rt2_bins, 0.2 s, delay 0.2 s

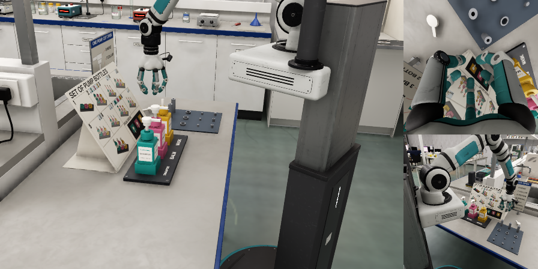R 640 68 151, -1 1 -100, -52 85 1, 44, tips 0 -29 147, 29 -9 146, 18 24 147, -18 24 147, -28 -9 146. Base. Camera -443 1093 633, 56 -71 -42, -77 -63 4

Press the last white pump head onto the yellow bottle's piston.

0 153 106 112 128 128 157 184 128 128 128 128 128 128 128 128 128 128 128 128 128 128 128 128 128 128
